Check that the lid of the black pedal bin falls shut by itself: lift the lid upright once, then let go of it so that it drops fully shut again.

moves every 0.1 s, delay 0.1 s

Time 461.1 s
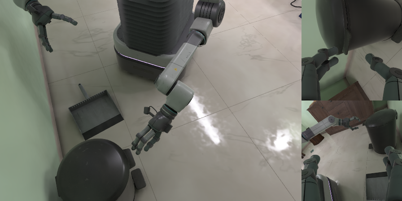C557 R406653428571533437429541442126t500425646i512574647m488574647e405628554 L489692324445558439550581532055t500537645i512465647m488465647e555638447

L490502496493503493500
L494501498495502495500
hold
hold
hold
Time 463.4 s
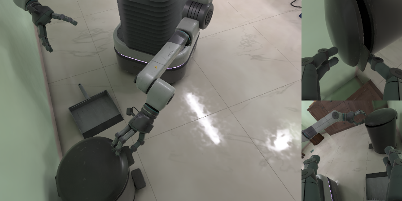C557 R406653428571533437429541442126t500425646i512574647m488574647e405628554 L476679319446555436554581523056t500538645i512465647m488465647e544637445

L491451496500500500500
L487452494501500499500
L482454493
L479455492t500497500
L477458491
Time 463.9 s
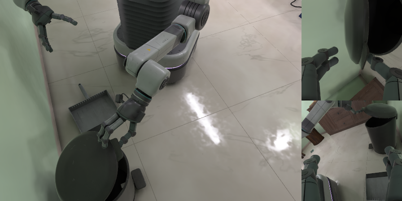C557 R406653428571533437429541442126t500425646i512574647m488574647e405628554 L468655316447556436555580524056t500537646i512465647m488465647e538635440

L474459489
L471461488
L468464487500500499500
L466467486
L464469485
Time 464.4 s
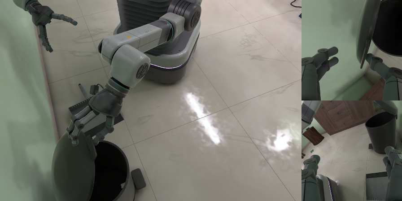C557 R406653428571533437429541442126t500425646i512574647m488574647e405628554 L452636309447556437556579524055t500536646i512465647m488465647e526626428

L462474484
L461477484500500500500
L460480483
L460484484
L464489485500500499500
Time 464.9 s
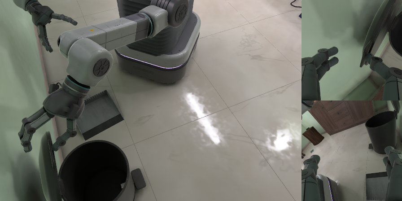C557 R406653428571533437429541442126t500425646i512574647m488574647e405628554 L430626299447557437556579524054t500536646i512465647m488465647e511609416

L469492487
L478495491
L488496496
L496498499t500501500
hold
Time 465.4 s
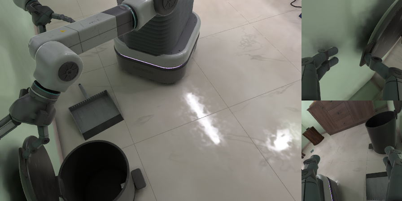C557 R406653428571533437429541442126t500425646i512574647m488574647e405628554 L420624295448557437557579524053t500535646i512465647m488465647e504596411

hold
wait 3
L503497502
hold
hold
hold
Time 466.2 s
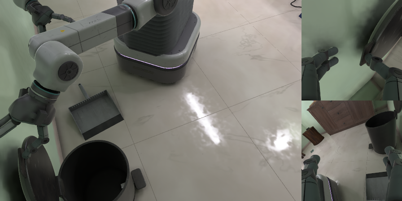C557 R406653428571533437429541442126t500425646i512574647m488574647e405628554 L420624295448557437557579524054t500536646i512465647m488465647e504597411

L504507503501500498500
L508516504502500496500
L509524504503500494500
L510527504503500493500
L514521507502500493500
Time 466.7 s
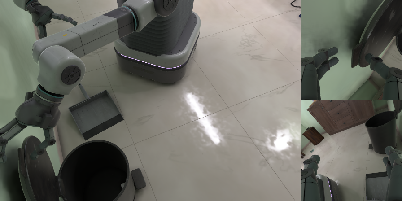C557 R406653428571533437429541442126t500425646i512574647m488574647e405628554 L422632296452563439562574527054t500536646i512465647m488465647e504597411

L522515511502500494500
L532507514502500496500
L538502517502500497500
L536500516
L526499512
